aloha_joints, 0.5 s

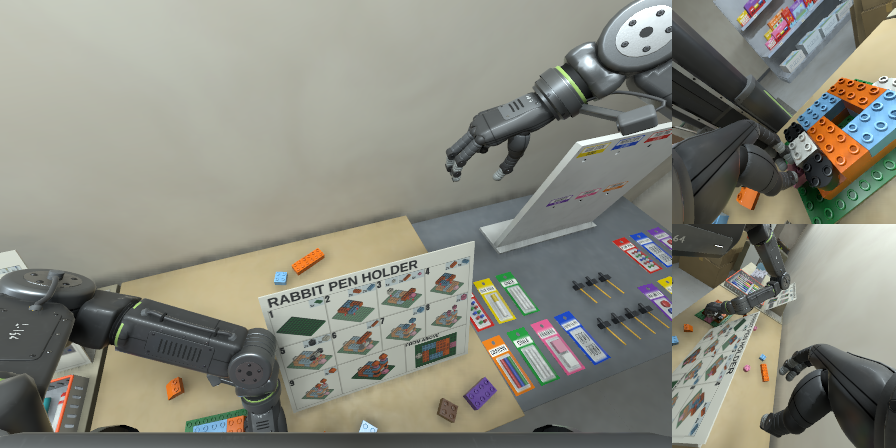R joints 95 66 -78 105 123 -79 -44, 448 -219 423, 0 0 -100, 6 100 0, 51, tips 13 8 105, 20 71 105, 6 71 105, -8 34 55, -18 33 50. L joints 55 42 -118 125 75 -62 -87, 133 130 46, -1 0 -100, 99 17 -1, 7, tips 12 -29 104, 19 -49 105, 5 -49 105, -8 -34 56, -18 -33 50. Torso joints 818. Base. Head 0 52. Camera 129 -1 702, 62 0 -78, 0 -100 0
[0.951, 0.736, -2.053, 2.182, 1.313, -1.084, -1.514, 0.09, 0.012, -0.029, 0.104, 0.019, -0.049, 0.105, 0.005, -0.049, 0.105, -0.008, -0.034, 0.056, -0.018, -0.033, 0.050, 1.666, 1.143, -1.364, 1.838, 2.143, -1.373, -0.775, 0.64, 0.013, 0.008, 0.105, 0.020, 0.071, 0.105, 0.006, 0.071, 0.105, -0.008, 0.034, 0.055, -0.018, 0.033, 0.050, 0.818, 0.000, 0.000, 0.000, 0.000, 0.900]

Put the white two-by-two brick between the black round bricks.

[0.953, 0.750, -2.057, 2.186, 1.310, -1.083, -1.522, 0.09, 0.012, -0.030, 0.104, 0.020, -0.049, 0.106, 0.005, -0.049, 0.105, -0.009, -0.034, 0.056, -0.018, -0.033, 0.051, 1.666, 1.143, -1.364, 1.838, 2.143, -1.373, -0.775, 0.64, 0.013, 0.008, 0.105, 0.020, 0.072, 0.105, 0.006, 0.071, 0.105, -0.008, 0.034, 0.056, -0.018, 0.033, 0.049, 0.818, 0.000, 0.000, 0.000, 0.003, 0.903]
